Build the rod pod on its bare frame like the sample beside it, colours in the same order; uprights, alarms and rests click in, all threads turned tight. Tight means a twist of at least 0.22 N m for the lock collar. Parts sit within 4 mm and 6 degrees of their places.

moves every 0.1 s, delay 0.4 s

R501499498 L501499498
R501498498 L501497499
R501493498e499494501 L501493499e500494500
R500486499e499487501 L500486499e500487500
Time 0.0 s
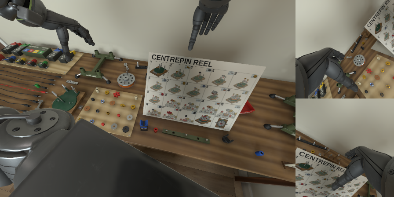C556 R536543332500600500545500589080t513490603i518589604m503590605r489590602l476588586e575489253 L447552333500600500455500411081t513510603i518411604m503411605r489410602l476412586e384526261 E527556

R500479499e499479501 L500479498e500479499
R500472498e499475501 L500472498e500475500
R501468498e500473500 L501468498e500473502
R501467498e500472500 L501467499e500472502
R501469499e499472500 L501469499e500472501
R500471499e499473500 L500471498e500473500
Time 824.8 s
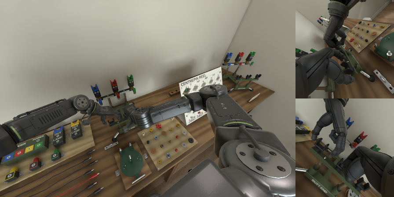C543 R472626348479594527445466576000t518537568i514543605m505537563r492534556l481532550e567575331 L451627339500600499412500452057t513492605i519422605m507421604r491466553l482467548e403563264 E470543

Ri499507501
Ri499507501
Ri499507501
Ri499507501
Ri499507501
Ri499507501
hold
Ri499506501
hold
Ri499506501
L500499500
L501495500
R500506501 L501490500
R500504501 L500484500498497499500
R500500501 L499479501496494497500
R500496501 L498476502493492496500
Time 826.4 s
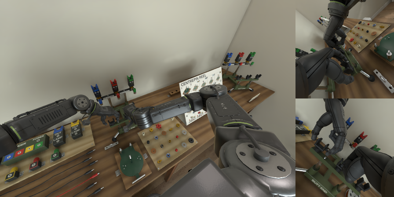C543 R472626348479594527445466576000t518537568i514543605m505537563r492534556l481532550e567575331 L451627339500600499412500452048t513491604i520430605m505430605r491466555l482467550e403563264 E470543

R501490501i499507501 L499478502493492495500
R500482499 L499485501
R502477497498501499500i500500499 L500491499498497498500
R506477493492502497500i501496499
R511481489484503494500
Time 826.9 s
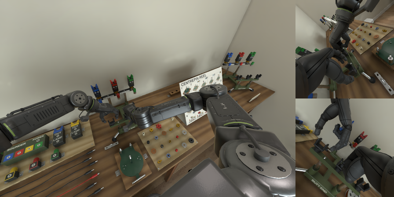C543 R472626348480594527445467576000t518537568i514543605m505537563r492534556l481532550e567575331 L451621339503600496415500448048t513491604i520430605m505430605r491466555l482467550e403560264 E470543

R516488486477503492500i500499500 L500500499
R518492485474504491500e507479502
R518495484475504492500
R515496486479503493500
hold
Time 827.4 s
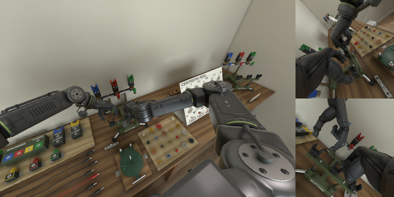C543 R474619346483597520445474580000t518537568i515541605m505537563r492534556l481532550e569571331 L452617339506599492417501444048t513491604i520430605m505430605r491466555l482467550e403558263 E470543

R504499495493501498500
hold
hold
hold
hold
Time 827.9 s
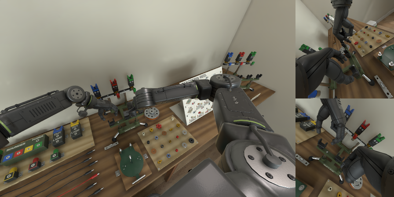C543 R481616340494599489448506585000t518537568i514541605m505537563r492534556l481532550e572564331 L452616339506599492417501444048t513491604i520430605m505430605r491466555l482467550e403558263 E470543

hold
L500499497
L500499496
hold
hold
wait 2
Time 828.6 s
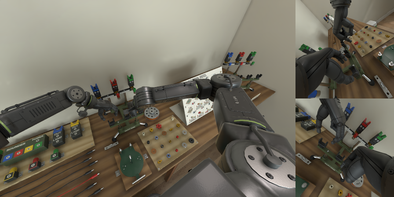C543 R481616340494599487448508585000t518537568i514541605m505537563r492534556l481532550e572564331 L452616339506599492417501444048t513491604i520430605m505430605r491466555l482467550e403558263 E470543

Lt500501500i500499500m500502499
Lt500506501i498493501m499513494
Lt500513500i495486500m499525481
Lt500517499i495484498m500529469
Lt500514498i495489497m500519468
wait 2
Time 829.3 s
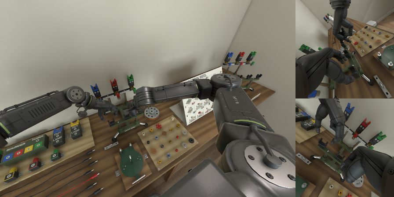C543 R481616340494599487448508585000t518537568i514541605m505537563r492534556l481532550e572564331 L452616338506599492417501444049t513493605i520428606m505435603r491466555l482467550e403558263 E470543

Lm500500495
hold
Rt502503501i499506502m500500501
Rt512512506i499529503m500501515r500499507l500500502
Rt522525506i500556495m498528540r498507529l499501515
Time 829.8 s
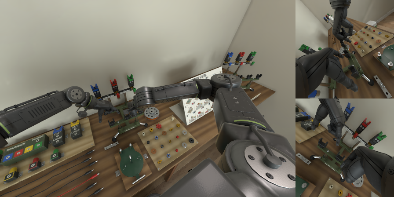C543 R481616340494599487448508585000t518537568i514541605m505537563r492534556l481532550e572564331 L452616338506599492417501444061t512510603i513411603m505464566r491466555l482467550e403558263 E470543

Rt526534501i507568479m498573534r495543544l492523535
Rt519536491i508551475m499587505r492578524l484558528
Rt508527487i507525482m501563482r494577496l484567504
Rt502514489i504507493m501518490r500539488l491542491
Rt499505495i502503497m501501499r502510493
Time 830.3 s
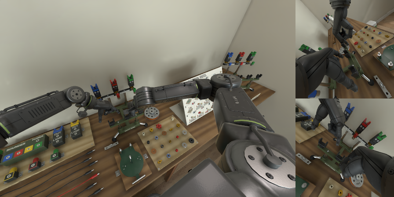C543 R481616340494599487448508585000t529548574i513568608m504540583r492533567l481532555e572564331 L452616338506599492417501444061t512511603i513411603m505463563r491466555l482467550e403558263 E470543

Rt499497504i502495505m500479513r502492506l500501499
Rt494490512i502484512m500434508r503452512l503479510
Rt486485514i502480514m501415475r505422487l512445502
Rt482485511i502487508m501438453r505433458l516437474
Rt485491505i501492504r503468451l510459460
